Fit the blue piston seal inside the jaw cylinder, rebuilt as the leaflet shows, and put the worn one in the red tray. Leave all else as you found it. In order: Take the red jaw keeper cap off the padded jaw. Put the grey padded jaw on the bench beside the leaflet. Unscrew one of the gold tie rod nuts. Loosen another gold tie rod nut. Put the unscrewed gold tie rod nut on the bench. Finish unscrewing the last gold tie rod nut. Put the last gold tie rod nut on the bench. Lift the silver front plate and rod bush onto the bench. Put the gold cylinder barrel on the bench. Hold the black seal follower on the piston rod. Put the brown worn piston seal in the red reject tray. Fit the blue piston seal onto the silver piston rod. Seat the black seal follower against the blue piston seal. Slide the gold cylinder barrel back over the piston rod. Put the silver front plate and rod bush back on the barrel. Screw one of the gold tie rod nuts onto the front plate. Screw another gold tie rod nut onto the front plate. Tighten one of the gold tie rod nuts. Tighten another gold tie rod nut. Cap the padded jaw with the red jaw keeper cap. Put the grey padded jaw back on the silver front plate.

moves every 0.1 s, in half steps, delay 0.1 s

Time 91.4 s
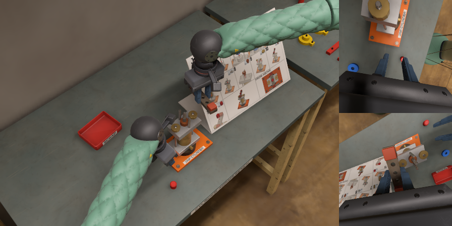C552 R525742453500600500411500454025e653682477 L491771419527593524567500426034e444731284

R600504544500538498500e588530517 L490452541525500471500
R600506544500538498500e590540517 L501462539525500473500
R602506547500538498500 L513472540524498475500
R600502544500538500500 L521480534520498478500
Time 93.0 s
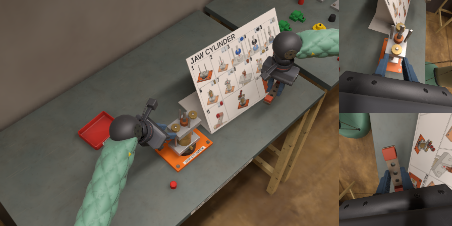C552 R586774481500600500420500560025e712724483 L494760433552571548567500426034e442745285

R501598496500524500500e489524514
R501582496500516500500
R501560496
R501530496
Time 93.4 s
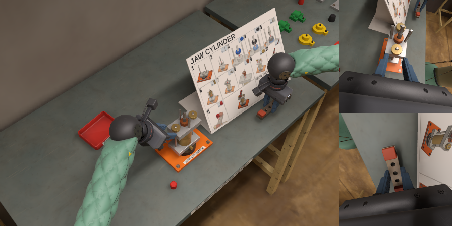C552 R586797481501600500433501574025e711731486 L494760433552571547567500426034e442745285

R503510497
hold
hold
hold
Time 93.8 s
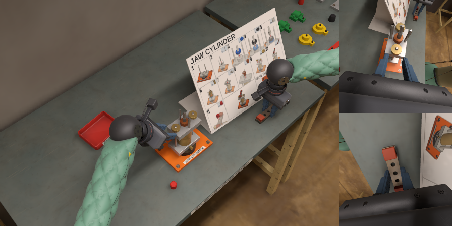C552 R586800481500600500433500574025e711732486 L494760433552571548567500426034e442745285

hold
R500496498500500500500
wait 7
R500494498500500500514
R500496498500500500510
hold
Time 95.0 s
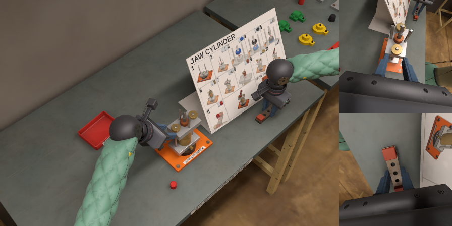C552 R586800481500600500433500574025e711732486 L494760433552571548567500426034e442745285

hold
hold
R503486497
R503470497
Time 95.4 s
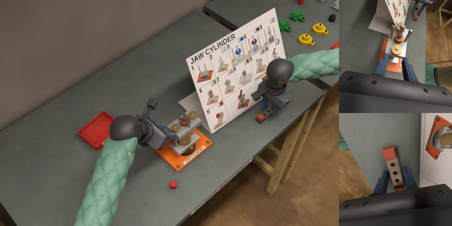C552 R586799481500600500433500574035e711732486 L494760433552571548567500426034e442745285

R499452498500500502500
R491440496498500501500
R476442488495500505500
R459450482491500510500
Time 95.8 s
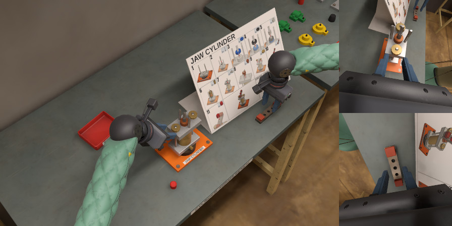C552 R583788480498600498433500574035e711727485 L494760433552571548567500426034e442745285

R442460478486500515500
R424460474483500519500e448460510
R413458469480500522500
R411458467480500522500
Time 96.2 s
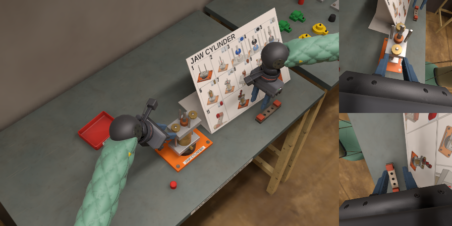C552 R570781476488599488433500574035e705721485 L494760433552571548567500426034e442745285

R409456466480500524500
R409456466480500524500
R411458467480500524500
R411458467480500524500e439492516
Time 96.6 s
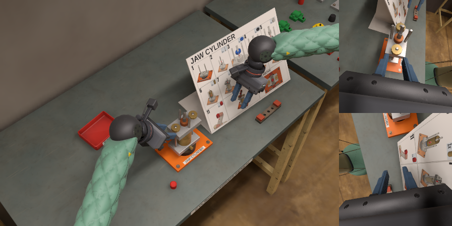C552 R548771469470591473433500574035e691712487 L494760433552571547567500426034e442745285

R409458468478500524500
R411458469478502524500
R414462463480502522500
R421468459480500522500
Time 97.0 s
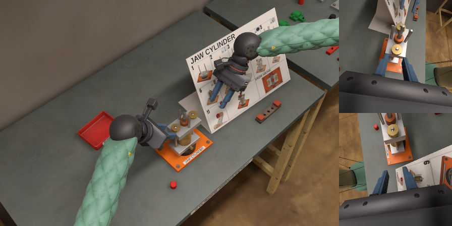C552 R529763462456580460433501574035e680710490 L494760433552571547567500426034e442745285

R436478458483500521500
R455486465488500516500
R476492478494500509500
R491494487
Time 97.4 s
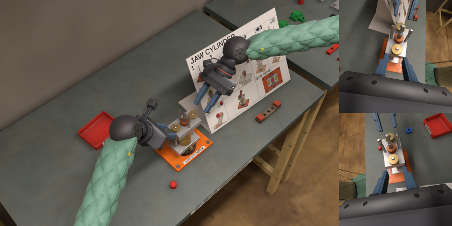C552 R518760455448571452433500574035e673711492 L494760433552571547567500426034e442745285

Re486512507
hold
hold
hold
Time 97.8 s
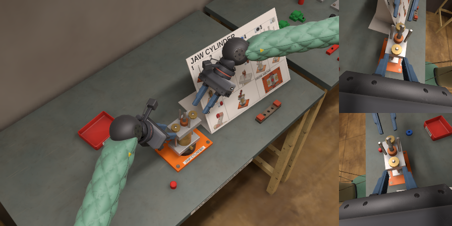C552 R518760455448571452433500574035e673712492 L494760433552571548567500426034e442745285

hold
hold
R499496496
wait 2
R499498494 L502498500
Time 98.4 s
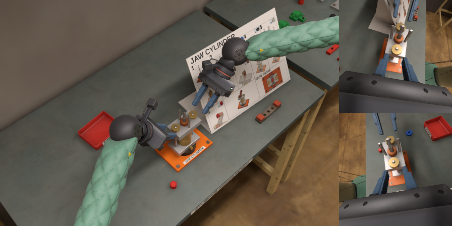C552 R518760455448571452433500574035e673712492 L494760433552571548567500426034e442745285

R492504480 L511504515
R482508465 L522508530
R466506455 L538506540
R457500455 L544500539
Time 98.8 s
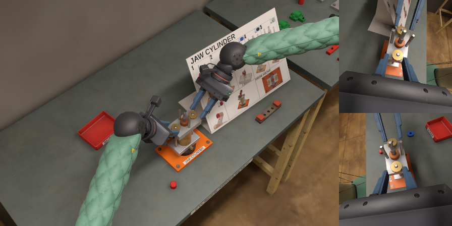C552 R514761450447571453433500574036e668709492 L499761439553571547567499426035e442745291

R462500470 L536500521
R482498500 L516498492
R511496523 L491496467e495506476
R537496534 L468494460e494510466
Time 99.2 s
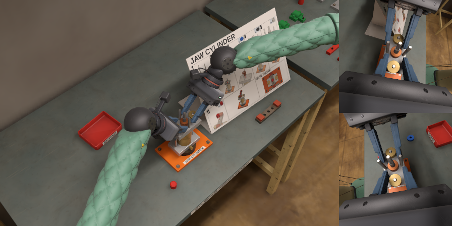C552 R509762448448571452433500574036e662706491 L503762440552571547567500426035e443744294

R538496521 L468494472e496514483
R522496495 L482496498e500512510
R489496469 L509498525e504504536
R464498461 L533500535
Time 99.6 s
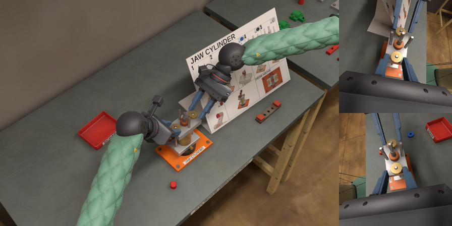C552 R515762450447571452433500574037e669709492 L498762438552571548567500426035e442745290

R467498474 L533498518
R482498500 L518498494
R511496523 L493496470
R537496534e528534513 L468494460
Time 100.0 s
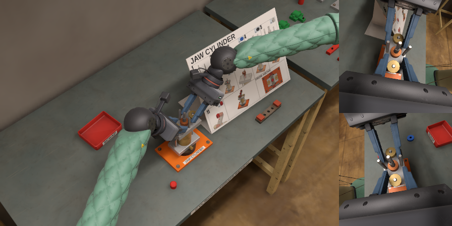C552 R509762448448571452433500574036e662706491 L503762440552571547567500426036e443743294

R538496521 L469494474
R522496495 L484496498
R489496469 L509498523
R465498459 L531500534
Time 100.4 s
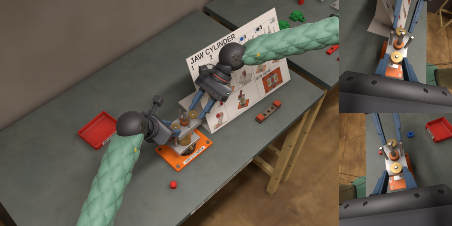C552 R514762449447571453433500574037e667709492 L499762439552571547567500426034e442745291

R465498473 L532498520
R482498500 L520498494e501496504
R512498526 L493496470
R537496534 L468494460
